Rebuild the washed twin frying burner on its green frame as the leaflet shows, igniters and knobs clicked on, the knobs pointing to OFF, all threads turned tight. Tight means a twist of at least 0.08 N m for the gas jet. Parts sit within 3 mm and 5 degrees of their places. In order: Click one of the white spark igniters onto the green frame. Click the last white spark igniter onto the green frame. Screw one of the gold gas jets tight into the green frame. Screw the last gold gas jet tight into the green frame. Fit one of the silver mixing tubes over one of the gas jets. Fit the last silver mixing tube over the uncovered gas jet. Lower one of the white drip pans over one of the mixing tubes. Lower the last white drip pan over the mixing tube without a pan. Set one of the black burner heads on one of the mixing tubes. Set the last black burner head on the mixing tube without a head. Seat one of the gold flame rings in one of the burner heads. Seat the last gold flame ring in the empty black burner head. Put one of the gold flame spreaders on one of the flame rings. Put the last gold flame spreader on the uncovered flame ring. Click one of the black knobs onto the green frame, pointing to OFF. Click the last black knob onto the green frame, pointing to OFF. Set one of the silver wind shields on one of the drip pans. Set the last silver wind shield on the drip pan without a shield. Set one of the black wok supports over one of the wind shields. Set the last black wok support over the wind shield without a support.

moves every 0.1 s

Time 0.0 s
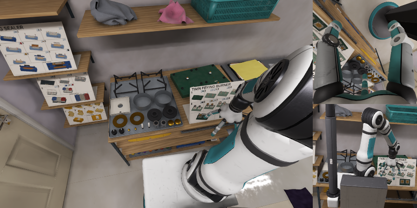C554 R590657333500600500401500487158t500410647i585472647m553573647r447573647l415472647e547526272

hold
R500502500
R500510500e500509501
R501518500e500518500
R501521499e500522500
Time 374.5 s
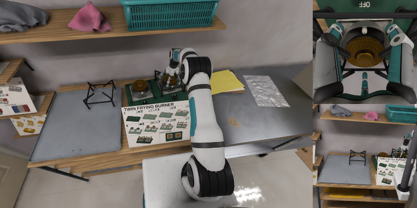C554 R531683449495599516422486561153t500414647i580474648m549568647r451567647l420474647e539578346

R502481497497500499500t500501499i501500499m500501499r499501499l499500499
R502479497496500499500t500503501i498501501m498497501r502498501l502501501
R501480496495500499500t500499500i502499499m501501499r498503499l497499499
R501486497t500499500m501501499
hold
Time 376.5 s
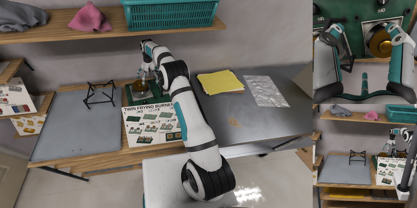C554 R486670438501600500429500570152t500416647i579474647m549568647r450568647l420474647e518582344

R466511491500502501500
R475511493500502501500
R486506495
R496502497
hold
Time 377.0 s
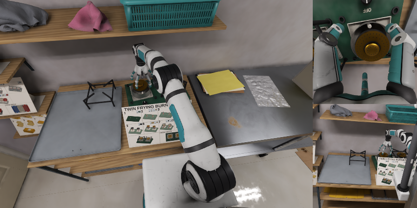C554 R476674436500600500431500572152t500416647i579474647m549568647r450568647l420474647e513586344

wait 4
R502498499
hold
hold
hold
B500503500
B500510500
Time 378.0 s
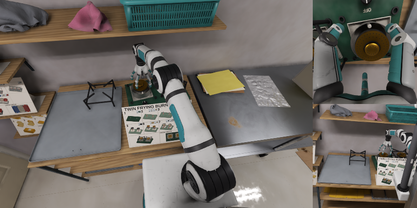C554 R476674436500600500430500572152t500416647i579474647m549568647r450568647l420474647e513586343

B500520500
B500529500
B500537500
B500544500
B500549500
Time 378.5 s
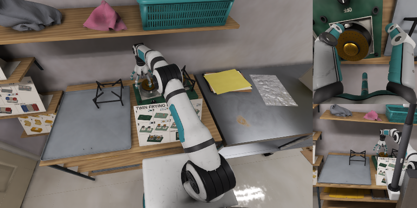C554 R476674436500600500430500572152t500416647i579474647m549568647r450568647l420474647e515586344

B500554500
B500558500
B500560500
B500561500
B500561500
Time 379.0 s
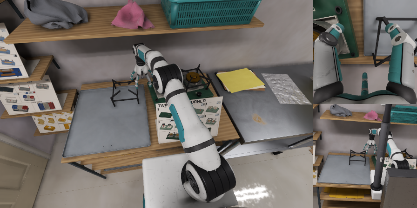C554 R476674436500600500430500572152t500416647i579474647m549568647r450568647l420474647e516586344

B500558500
R502498499 B500554500
B500550500
B500544499
B500537499
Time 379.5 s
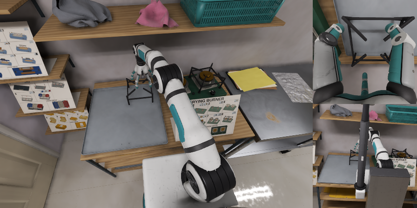C554 R477674436500600500430500572152t500416647i579474647m549568647r450568647l420474647e516586344

B500529500
B500520500
B500511500
hold
hold
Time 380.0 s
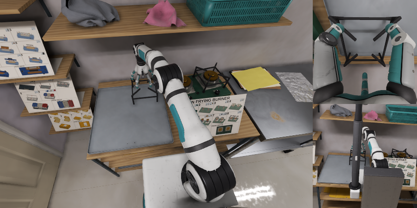C554 R477674436500600500430500572152t500416647i579474647m549568647r450568647l420474647e514586344

hold
hold
hold
hold
hold
hold
